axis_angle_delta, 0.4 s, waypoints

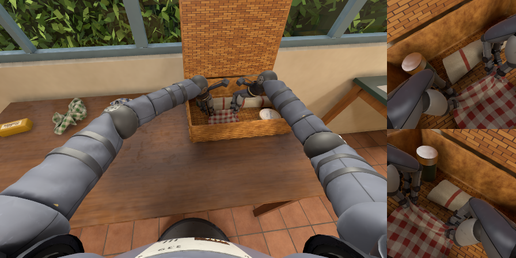R 670 -205 54, -30 22 -93, 94 25 -24, 0, tips 14 38 124, 21 51 126, 4 52 125, -12 46 121, -27 69 109. L 658 -92 53, -24 -29 -93, -97 3 24, 0, tips 14 -37 125, 22 -51 126, 4 -54 125, -12 -47 121, -27 -49 109. Base. Head 0 52. Camera 126 0 594, 62 0 -79, 0 -100 0

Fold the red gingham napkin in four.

right position: 0.6 0.1 -2.2; rotation: -0.54 0.84 -0.05 0.9; thumb: 0.3 1.8 -0.6; index: -0.2 -1.3 -0.5; middle: 0.0 -0.4 -0.2; little: 0.0 0.0 0.0
left position: 0.7 0.1 -2.2; rotation: 0.03 1.00 -0.07 0.7; gripper: 0.0; thumb: 0.2 -1.2 -0.4; index: -0.1 0.8 -0.3; middle: 0.0 0.2 -0.1; ring: 0.0 0.0 0.0; little: 0.0 0.0 0.0
base: 0.0 0.0 0.0
